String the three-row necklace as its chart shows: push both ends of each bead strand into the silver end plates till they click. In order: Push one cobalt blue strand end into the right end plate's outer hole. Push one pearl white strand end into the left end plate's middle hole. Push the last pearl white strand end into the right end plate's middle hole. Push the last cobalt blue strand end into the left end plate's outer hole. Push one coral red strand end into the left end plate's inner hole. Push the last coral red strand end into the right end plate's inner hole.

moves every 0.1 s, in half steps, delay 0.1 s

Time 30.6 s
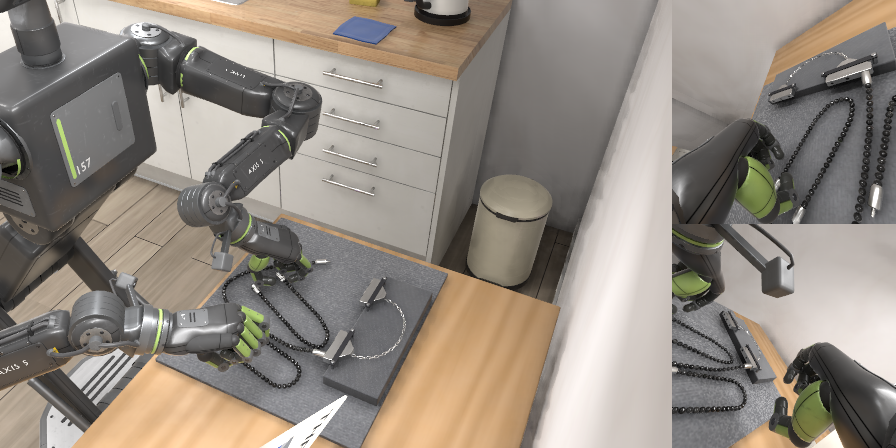C540 R472680392552585499582450527009t517529606i518564608m506543574r490540566l479539560e356666366 L477697447501600510403503478009t518470606i518436608m506456574r490460566l479461560e482645508

L485504534501442506500e498464487
L487504528501450506500e499480494
L493500519500470504500e500484496
Le500498500
hold
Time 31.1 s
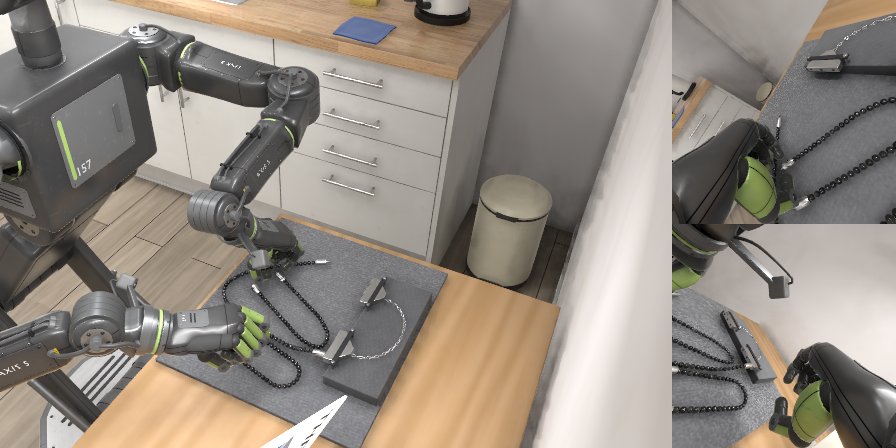C540 R472680392552585500582450527009t517529606i518564608m506543574r490540566l479539560e356667366 L474699454493599509420500440009t518470606i518436608m506456574r490460566l479461560e481636504

hold
hold
hold
L502508510500498500500e502492504
Re502504499 L507520519e503482507
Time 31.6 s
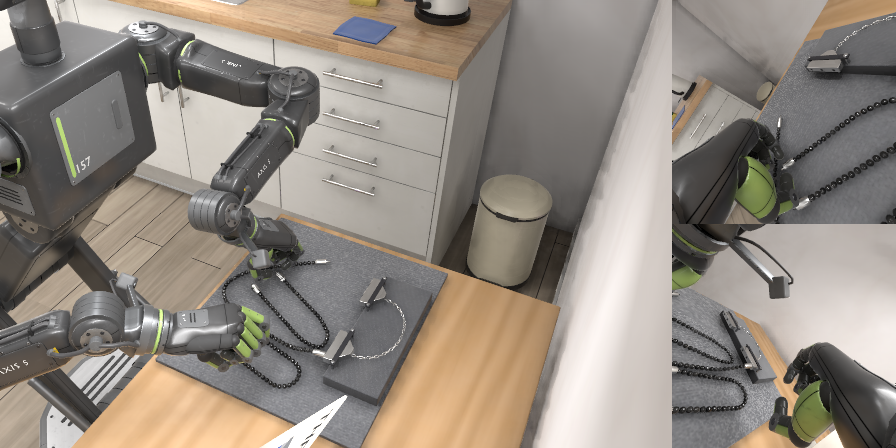C540 R472680392552585499582450527009t517529606i518564608m506543574r490540566l479539560e355666366 L474699454492599509420499440009t518470606i518436608m506456574r490460566l479461560e481636504

L509526523e505478506
L507528519e504484503
L505520511499500498500
L503516505
hold
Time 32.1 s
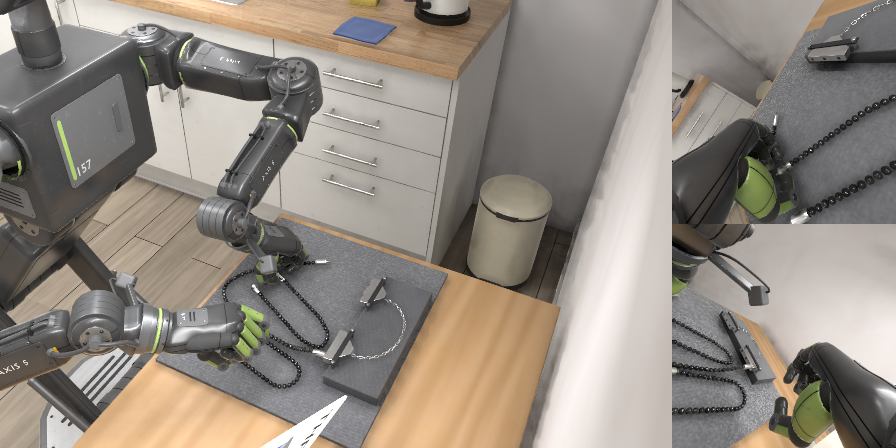C540 R472680392552585499582450528009t517529606i518564608m506543574r490540566l479539560e356667366 L476706458493599509421500439009t518470606i518436608m506456574r490460566l479461560e482632506

L498504501
Lt500495500i500504501
hold
hold
Li500504501
Lt500499500
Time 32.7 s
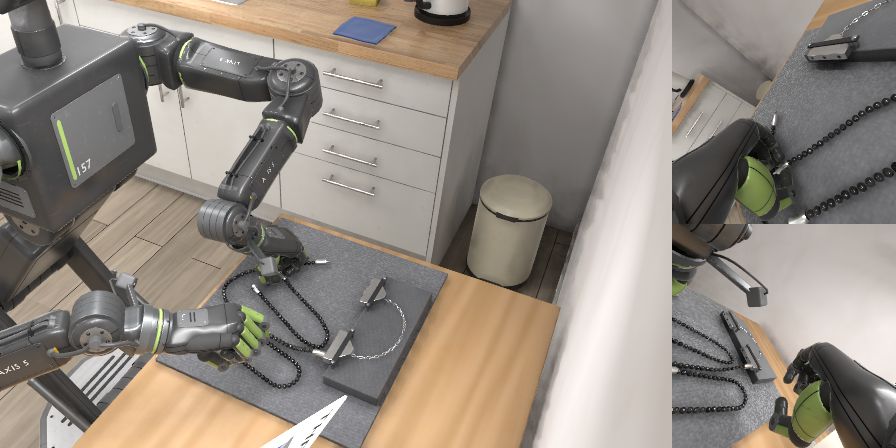C540 R472680392552585499582450528009t517529606i518564608m506543574r490540566l479539560e356667366 L476706458494599509421500439003t518466606i518439607m506456574r490460566l479461560e482633506

Lt500498500i501504501
Lt500498500i501504501
Lt500502500i500502501
Lt500496497i500504498m500500499r500500499l500500499
L496504502501500502500t501490494i501509495m500500497r500500497l500500497
